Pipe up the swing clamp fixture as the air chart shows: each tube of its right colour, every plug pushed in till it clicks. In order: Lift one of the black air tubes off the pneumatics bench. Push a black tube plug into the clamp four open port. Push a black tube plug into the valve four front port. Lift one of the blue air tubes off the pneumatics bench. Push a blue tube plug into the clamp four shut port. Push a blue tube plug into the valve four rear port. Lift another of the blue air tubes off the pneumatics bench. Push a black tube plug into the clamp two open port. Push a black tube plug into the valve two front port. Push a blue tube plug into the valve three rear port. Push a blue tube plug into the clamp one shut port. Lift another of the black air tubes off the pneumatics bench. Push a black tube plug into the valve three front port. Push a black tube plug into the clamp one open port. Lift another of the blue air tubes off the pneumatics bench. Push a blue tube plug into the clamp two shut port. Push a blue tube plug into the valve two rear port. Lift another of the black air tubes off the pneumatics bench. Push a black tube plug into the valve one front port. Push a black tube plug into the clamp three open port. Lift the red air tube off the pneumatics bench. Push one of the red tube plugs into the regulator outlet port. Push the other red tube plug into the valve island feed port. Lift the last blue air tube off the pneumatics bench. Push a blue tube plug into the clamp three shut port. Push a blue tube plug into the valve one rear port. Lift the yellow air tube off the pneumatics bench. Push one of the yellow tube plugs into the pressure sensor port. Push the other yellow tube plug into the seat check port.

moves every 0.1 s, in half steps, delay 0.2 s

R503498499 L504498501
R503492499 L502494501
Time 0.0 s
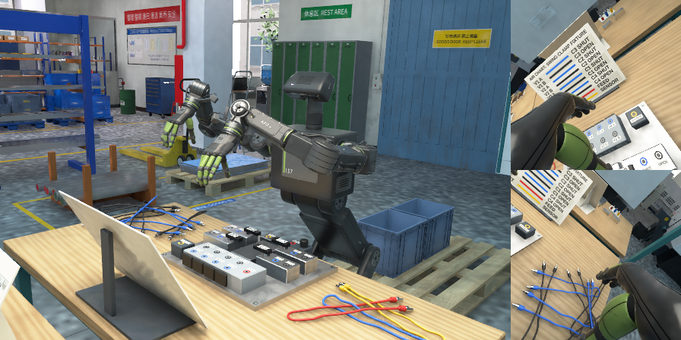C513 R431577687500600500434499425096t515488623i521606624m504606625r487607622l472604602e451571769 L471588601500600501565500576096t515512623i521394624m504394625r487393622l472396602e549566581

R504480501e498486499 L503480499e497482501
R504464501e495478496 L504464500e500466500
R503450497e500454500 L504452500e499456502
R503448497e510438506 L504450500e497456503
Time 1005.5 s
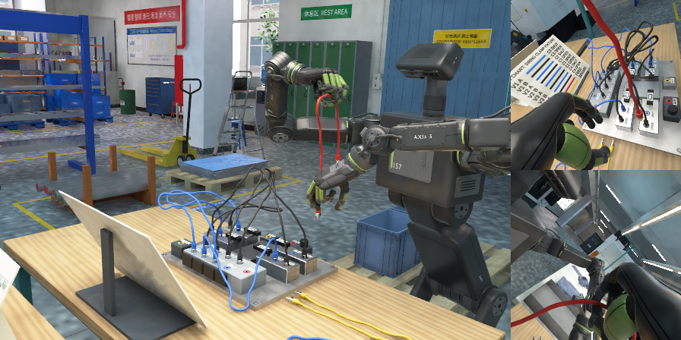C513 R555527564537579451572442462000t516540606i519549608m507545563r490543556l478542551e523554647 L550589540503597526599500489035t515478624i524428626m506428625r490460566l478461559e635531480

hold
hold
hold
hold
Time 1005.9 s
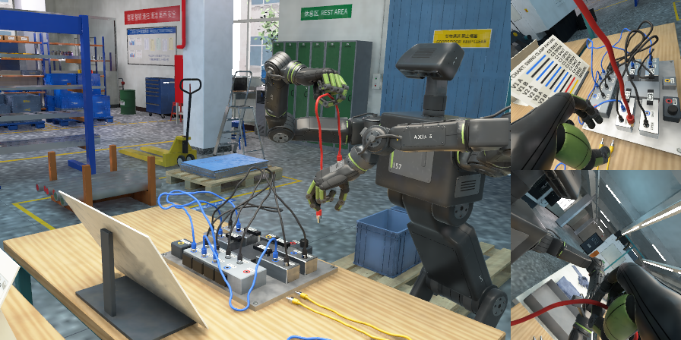C513 R555527564537579451572442462000t516540606i519549608m507545563r490543556l478542551e523554647 L550589540503597526599500489035t515478624i524428626m506428625r490460566l478461559e635531480

hold
hold
hold
hold
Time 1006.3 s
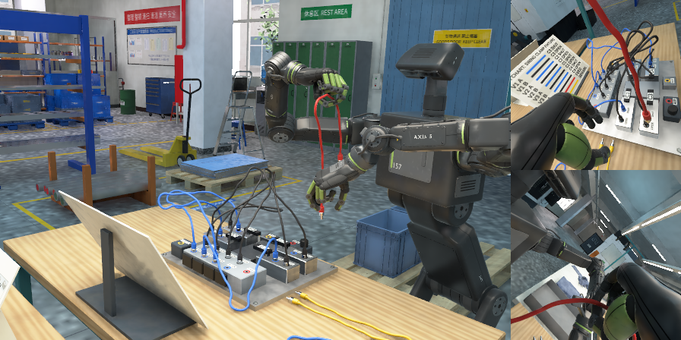C513 R555527564537579451572442462000t516540606i519549608m507545563r490543556l478542551e523554647 L550589540503597526599500489035t515478624i524428626m506428625r490460566l478461559e635531480

hold
hold
hold
hold
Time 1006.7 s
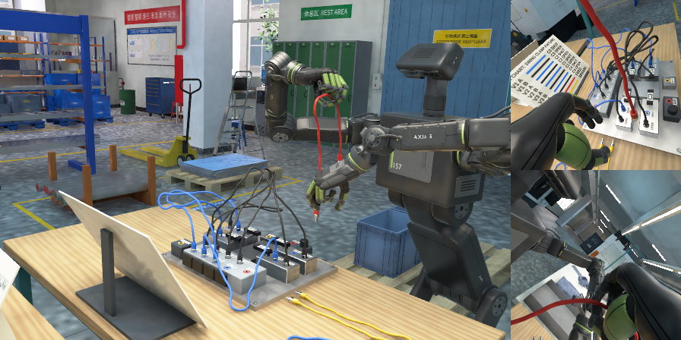C513 R555527564537579451572442462000t516540606i519549608m507545563r490543556l478542551e523554647 L550589540503597526599500489035t515478624i524428626m506428625r490460566l478461559e635531480

hold
hold
hold
hold
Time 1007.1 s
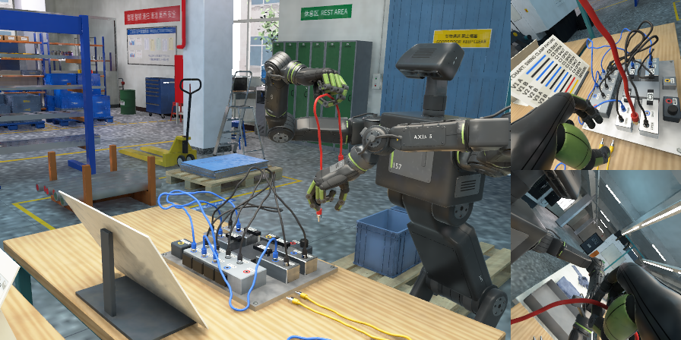C513 R555527564537579451572442462000t516540606i519549608m507545563r490543556l478542551e523554647 L550589540503597526599500489035t515478624i524428626m506428625r490460566l478461559e635531480

hold
hold
hold
hold
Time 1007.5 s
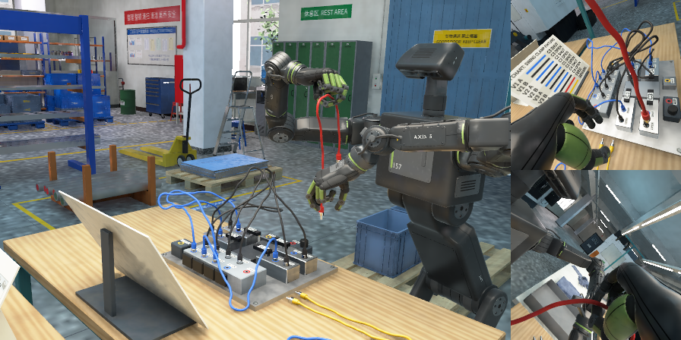C513 R555527564537579451572442462000t516540606i519549608m507545563r490543556l478542551e523554647 L550589540503597526599500489035t515478624i524428626m506428625r490460566l478461559e635531480

hold
hold
hold
hold
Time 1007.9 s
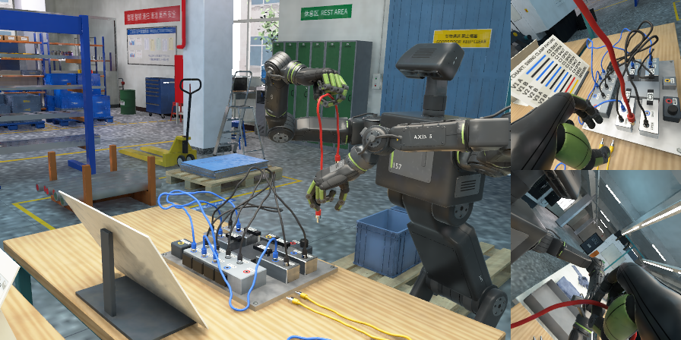C513 R555527564537579451572442462000t516540606i519549608m507545563r490543556l478542551e523554647 L550589540503597526599500489035t515478624i524428626m506428625r490460566l478461559e635531480

hold
hold
hold
hold
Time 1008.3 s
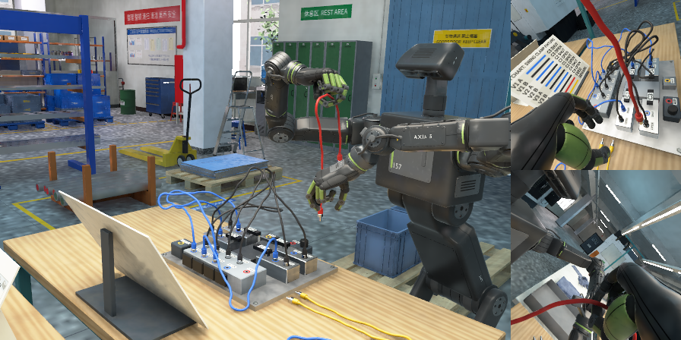C513 R555527564537579451572442462000t516540606i519549608m507545563r490543556l478542551e523554647 L550589540503597526599500489035t515478624i524428626m506428625r490460566l478461559e635531480

hold
hold
hold
hold
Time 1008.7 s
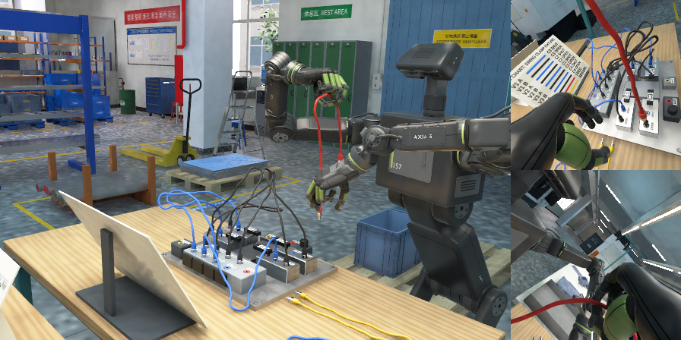C513 R555527564537579451572442462000t516540606i519549608m507545563r490543556l478542551e523554647 L550589540503597526599500489035t515478624i524428626m506428625r490460566l478461559e635531480

hold
hold
hold
hold
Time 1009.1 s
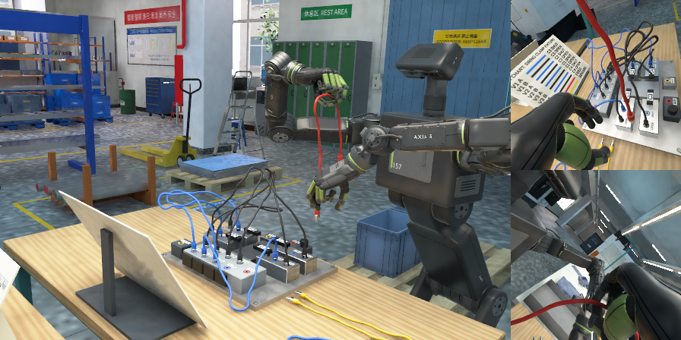C513 R555527564537579451572442462000t516540606i519549608m507545563r490543556l478542551e523554647 L550589540503597526599500489035t515478624i524428626m506428625r490460566l478461559e635531480

hold
hold
hold
hold
